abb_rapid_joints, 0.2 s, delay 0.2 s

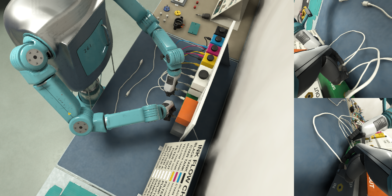R joints 43 17 -45 77 55 -53 -70, 561 -49 53, 50 0 -86, -1 100 0, 0, tips 19 37 106, 19 54 108, 7 45 63. L joints 45 14 -45 85 41 -81 -56, 515 86 66, 33 32 -89, 0 94 34, 1, tips 18 -35 106, 18 -57 107, 7 -45 62. Torso joints 392. Base. Camera 566 -490 1088, -14 41 -90, 90 43 6
T_ROB_R: MoveAbsJ [42.6,16.5,-45.0,76.6,55.2,-53.0,-69.6], vmax, fine, tool0;
T_ROB_R: g_MoveTo 0.0;
T_ROB_R: Set_thumb [19.4,36.7,105.8];
T_ROB_R: Set_index [19.1,54.5,107.6];
T_ROB_R: Set_middle [6.7,44.9,62.9];
T_ROB_L: MoveAbsJ [44.8,14.4,-45.3,84.6,40.8,-81.1,-55.9], vmax, fine, tool0;
T_ROB_L: g_MoveTo 1.4;
T_ROB_L: Set_thumb [17.6,-34.7,106.1];
T_ROB_L: Set_index [18.5,-57.0,107.1];
T_ROB_L: Set_middle [6.6,-45.2,61.9];
Set_torso [391.6];
Set_base [0.0,0.0,0.0];

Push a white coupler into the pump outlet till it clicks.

T_ROB_R: MoveAbsJ [45.1,15.5,-44.3,71.6,57.5,-52.4,-73.1], vmax, fine, tool0;
T_ROB_R: Set_thumb [20.6,55.4,93.7];
T_ROB_R: Set_index [23.2,35.4,94.5];
T_ROB_R: Set_middle [6.7,45.0,62.7];
T_ROB_L: MoveAbsJ [45.1,14.0,-45.4,83.6,41.0,-80.8,-56.3], vmax, fine, tool0;
T_ROB_L: g_MoveTo 0.0;
T_ROB_L: Set_thumb [18.0,-41.4,103.6];
T_ROB_L: Set_index [19.7,-48.7,101.3];
T_ROB_L: Set_middle [6.6,-45.2,61.8];
Set_base [-0.1,0.0,0.0];
